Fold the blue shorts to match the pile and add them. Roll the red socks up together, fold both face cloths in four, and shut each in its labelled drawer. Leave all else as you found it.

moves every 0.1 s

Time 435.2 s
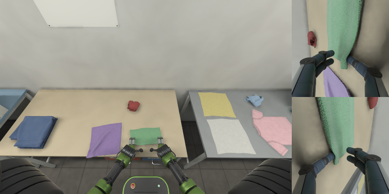C552 R532745328501564577499423564030t500476645i512523647m488523646e566656228 L477745327501564577502577436031t500525645i512477647m488477646e440656228 E500552

R512499499 L488499500
R513499499 L486499499
R514499499 L486499499
R514499499 L486499499
R515499499 L486499500
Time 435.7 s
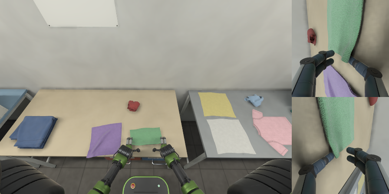C552 R537745328501564577498423564030t500476645i512523647m488523646e565655226 L472745328501564577502577436031t500525645i512477647m488477646e441655226 E500552

R515500499 L486500500
R514500499 L485500499
R514499499 L485500499
R514499499 L485499499
R514498500499500500500t500495500i500504500m500505500 L486498500499500500500t500504500i500495500m500496500
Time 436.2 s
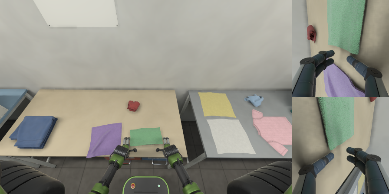C552 R543744328501564577498423564030t500476645i512523647m488523646e564655224 L466745328501564577502577436031t500525645i512477647m488477646e442655224 E500552

R511492504495500500500i500505500 L490492504495500500500m500495500
R507485509489500500500i500504500 L494485509490500500500t500504500m500496500
R503480513486500500500 L498480513486500500500
R501478515484500500500 L498478515483500501500
R501477515483501500500 L499477516482500501500
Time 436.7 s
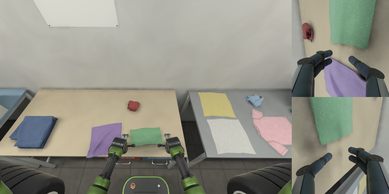C552 R545739332500575566499434575040t500471645i512528647m488528646e562656228 L464739331501575566501566425040t500529645i512472647m488472646e444656228 E500552

R501476515482501500500 L499476515482500500500
R501476514482500500500 L499476514483500500500
R501477513483500500500 L499477513484500500500
R500483510488500500500 L499483510488500500500
hold
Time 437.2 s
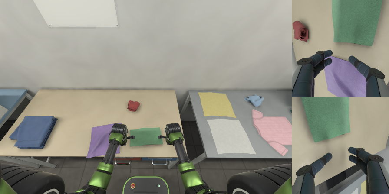C552 R546731337501587548499452587040t500471645i512528647m488528646e559657240 L463731336501588548501548412040t500529645i512472647m488472646e448657240 E500552

hold
hold
hold
hold
hold
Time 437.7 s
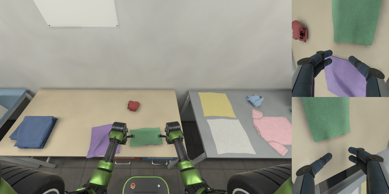C552 R546730337501588547499453588040t500471645i512528647m488528646e559657242 L463730336501588547501547412040t500529645i512472647m488472646e448657242 E500552

hold
L500500500
L500500500
hold
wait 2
B500505500
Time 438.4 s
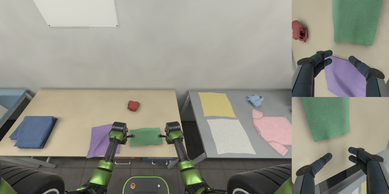C552 R546730337501588547499453588040t500471645i512528647m488528646e558657242 L463731337501588547501547412040t500529645i512472647m488472646e448657242 E500552

B500514500
B500525500
B500535500
B499544500
B499551500
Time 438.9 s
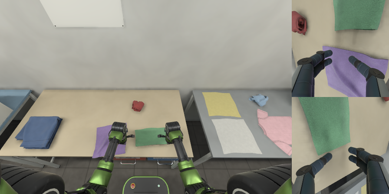C552 R544730337500588547499453588040t500471645i512528647m488528646e554657242 L462730337500588547501547412040t500529645i512472647m488472646e443657242 E500552

B500557500
B500561500
B499563500
B499564500
L500499499 B500563500
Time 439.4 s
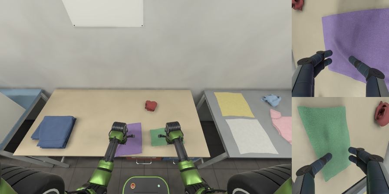C552 R546730337501588547499453588040t500471645i512528647m488528646e558657242 L463731336501588547501547412040t500529645i512472647m488472646e448657242 E500552

B500561500
B499557500
B499551500
B500544500
B500536500
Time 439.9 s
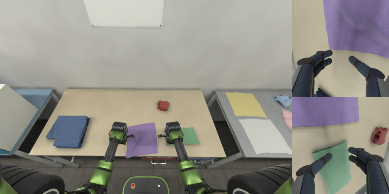C552 R547730337501588547499453588040t500471645i512528647m488528646e560657242 L464731337501588547502547412040t500529645i512472647m488472646e450657242 E500552

B500526500
B500516500
hold
hold
R500501500499500500500t500499500i500501500m500501500 L504500499499499500500t500501500i500499500m500499500 B500500500
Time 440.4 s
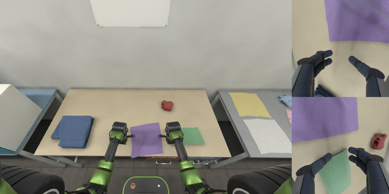C552 R547730337501588547499453588040t500471645i512528647m488528646e560657242 L464731337501588547501547412040t500529645i512472647m488472646e450657242 E500552

R490504503494497499500t500495500i500505500m500505500 L511504497494497499500t500505500i500495500m500495500
R478508507487494498500 L518509496488494498500
R470512510482491498500 L526512495482492498500
R467514513480490498500 L530513495480491497500
R467514513479490498500 L533513495479491497500
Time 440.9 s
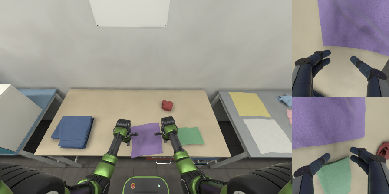C552 R539734340500595533491468594049t500466645i512533647m488533646e556656256 L471734335499595532509532406049t500534645i512468647m488467646e451657252 E500552

R468514511479491498500 L532514494480491497500
R477514507483493498500 L524514496483494498500
R486515504487496499500 L513516497487496499500
R494517502490498500500 L504517500490499500500
R498519502492500500500 L501519500491500500500
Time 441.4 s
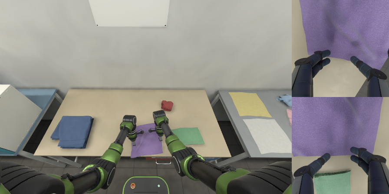C552 R529741342500599510482490598050t500466645i512533647m488533646e548650277 L479741333500599511518510402050t500534645i512467647m488467646e455654266 E500552

R500519502492500500500 L500519502492500500500
R500518502493500501500 L500519502493500500500
R500512501495500501500 L500513502495500500500
R500506500
hold
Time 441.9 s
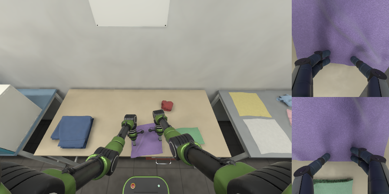C552 R529748343499600502482498598050t500466645i512533647m488533646e545643289 L479747334499600501518502402050t500534645i512467647m488467646e457650276 E500552

hold
hold
hold
hold
R500501499 L500501500
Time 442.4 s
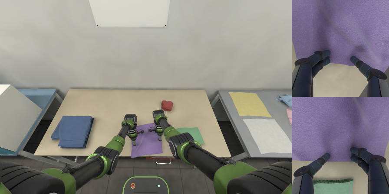C552 R529748343499600502482498598050t500466645i512533647m488533646e545643291 L479747334500600501518501402050t500534645i512467647m488467646e457650277 E500552

hold
R500502498 L499502499
hold
hold
R500501499 L500501499
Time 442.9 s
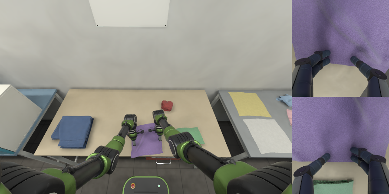C552 R529748343499600502482498598050t500466645i512533647m488533646e545642291 L479748334500600501518501402050t500534645i512467647m488467646e457650277 E500552

hold
Rt500504500i500496500m500496500 L500502499t500496500i500504500m500504500
R500502499t500506499i500495499 Lt500489498i500509499m500508499
Rt500518495i500486497m500487497 Lt500477493i500518496m500517496
Rt500528490i500478494m500478494 Lt500471489i500523493m500523493
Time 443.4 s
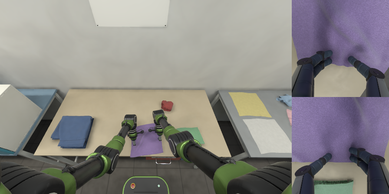C552 R529748344499600501482498598037t500473644i512527646m488528646e545641293 L479748334500600501518501402031t500523643i512476645m488475645e457650278 E500552

R501500498t500526490i500478494m500478494 Lt500479492i500519495m500519495
R501499498t500517494i500484496m500484496 Lt500491498i500510498m500510498
R501500498t500505501i500493500m500493500 L500500499t500501504i500502502m500502502
Rt500500503i500497501m500498501 L500501498t500504504i500499502m500499502
R500501499t500497503i500499501m500500501 Lt500505504i500499502m500498502
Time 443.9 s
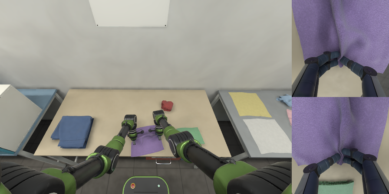C552 R529749343499600502482498598003t500492640i512512644m488512643e545641292 L479749334500600501518501402002t500508640i512489644m488489643e457650278 E500552

Rt500497503i500500501m500500501 L500502499t500505503i500498501m500498502
Rt500496503i500501501m500501502 Lt500504503i500498502m500498502
Rt500495503i500502502m500503502 Lt500504502i500497501
R500502498 L500502499i500497501m500498501
Rt500495502i500504502m500504502 Lt500505502i500496502m500496502
R500502498t500493502i500507502m500507502 Lt500507502i500494502m500494502
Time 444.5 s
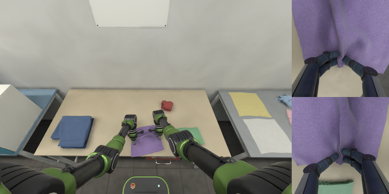C552 R529749344499600502482498598008t500487643i512512645m488512645e545641293 L479749335500600501518501402010t500513643i512487645m488487645e457650279 E500552

Rt500491503i500509502m500508502 Lt500508503i500493502m500493502
R501501498t500491503m500508502 Lt500508502i500493501m500493501
Rt500492502i500508502m500508502 Lt500508502i500493501m500493501
Rt500492502i500507502m500507502 L500502499t500508502i500494501m500494501
Rt500493502m500506502 Lt500508502i500494501m500494501
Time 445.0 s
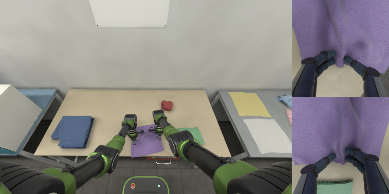C552 R529748344499600502482498598023t500480645i512520646m488520646e545641293 L479748335500600501518501402022t500519645i512480646m488480646e457650279 E500552

Rt500500501i500499501m500499501 Lt500501502i500501501m500501501
R501502497t500509497i500493498m500493498 Lt500496499i500503499m500503499
Rt500521491i500483494m500484494 L499502498t500484494i500513496m500513496
Rt500527486i500478491m500478491 Lt500474487i500521492m500521492
R500500498t500520489i500482493 Lt500476487i500520492m500520492
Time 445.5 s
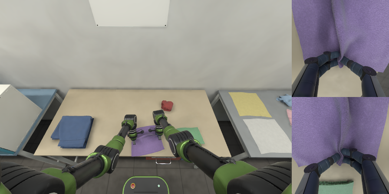C552 R529749343499600502482498598001t500492641i512511643m488511643e545641293 L479749334500600501518501402002t500508640i512489643m488489643e457650278 E500552

R500499498t500518491m500485494 Lt500482491i500516494m500516494
R500500498i500484494m500485494 L500501498
R500501498t500518490i500484493 Lt500482491
Rt500519490i500483493m500484494 Lt500482490i500515493m500515494
L500502499
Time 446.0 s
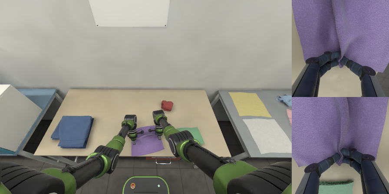C552 R529749344499600502482498598000t500492641i512509644m488509644e545641293 L479749334500600502518502402000t500507641i512491644m488491643e457650278 E500552

R500502498i500484493
Rt500518490 Lt500483491i500515494
R500501498t500519490 Lt500482490
Rt500520489i500483492m500484492 Li500516493
Lt500481490m500516494
hold
Lt500481489
Li500517493m500516493
Lt500480489
hold
Li500517492
hold
R500498497499500499500 L499500498m500517493
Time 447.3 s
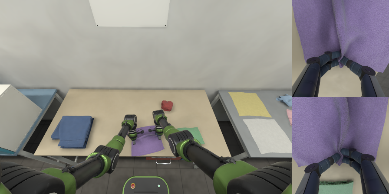C552 R529749344499600502482498598000t500492641i512509644m488509644e545641293 L479749334499600502518502402000t500507641i512491644m488491644e457650278 E500552

R499495496t500518491i500485494m500485494 L498497498500499500500m500516493
Rt500513494i500489496m500490496 L498497497t500486493i500512495m500511496
R499496496t500510496i500491497m500492497 L499498496t500501500i500499500m500499500
Rt500505498i500495498m500496498 L500498495t500512503i500491502m500491502
R500498496t500496502i500503501m500503501 L501499494t500512504i500491502m500491503
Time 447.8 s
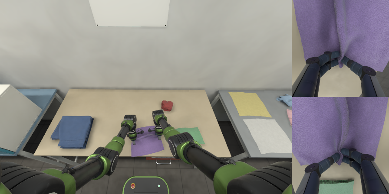C552 R529748342500600501482499598002t500491642i512510645m488510645e545642290 L478748333499600502518502402005t500511643i512488645m488488645e457650276 E500552

R501499496t500485503i500513502m500513502 L501499494t500518503i500485502m500485502
R501499496t500489503i500508501m500508502 L501499495t500508501i500493501m500493501
R501499497t500484502i500514501m500514501 L501499496t500513500i500488500m500488500
R501499497t500495500i500505500m500505500 L501500496t500507500i500496500m500495500
R501499496t500490500i500511500m500511500 L501500496t500514500i500491500m500491500
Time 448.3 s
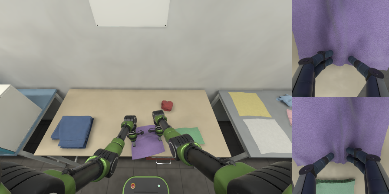C552 R529748342500600501482499598030t500476646i512523647m488523647e545643289 L479748332499600501518502402037t500528645i512474647m488474647e457651274 E500552

Rt500491500i500509500m500509500 L501500495t500511500
Ri500508500m500508500 Lt500509500
R500499498 Li500497500m500497500
Li500501500m500501500
Lt500493499i500506499m500506499
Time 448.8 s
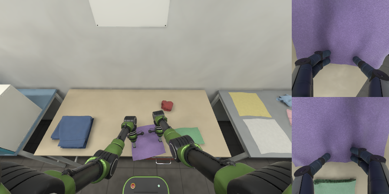C552 R529748341500600501482499598049t500466645i512533647m488533646e546644288 L479748331499600501518502402055t500540645i512468647m488468647e456652273 E500552

Lt500485498i500511498m500511498
Lt500479496i500514497m500514497
Lt500486497m500510498
Lt500494500i500506500m500506500
Lt500509503i500490502m500490502
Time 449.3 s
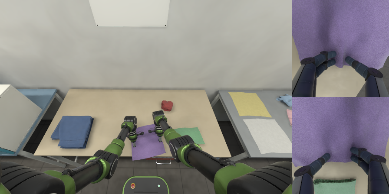C552 R529748341500600501482499598049t500466645i512533647m488533646e546644288 L479748331499600501518501402022t500520642i512482644m488482644e456652273 E500552

Lt500514503i500484502m500485502
Li500486502
Lt500507501
Lt500504501m500497501
Lt500504501
hold
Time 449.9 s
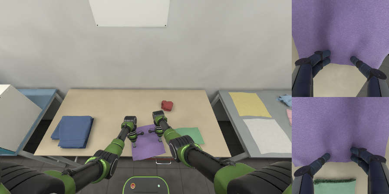C552 R529748341500600501482499598050t500466645i512533647m488533646e546644288 L479748331499600501518501402050t500534646i512468647m488468647e456651273 E500552

L500500498m500499500
Lt500502500i500499500
hold
Lm500498500
Li500499500
hold
Li500499500
R500497499 L500497499t500501500
R500492499 L499491499
R500490497500498500500 L501489494500499500500
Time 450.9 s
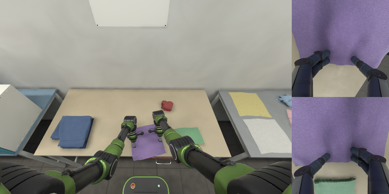C552 R529746341500600501482499598050t500466645i512533647m488533646e546645287 L479747330499600501518501402052t500535646i512467647m488467647e456652272 E500552

R501492494500495500500 L503491486499496500500t500499500
R501498492500494500500 L504498482499495500500m500501500
R501504493 L503505486
R500506496 L502507492
R500505498
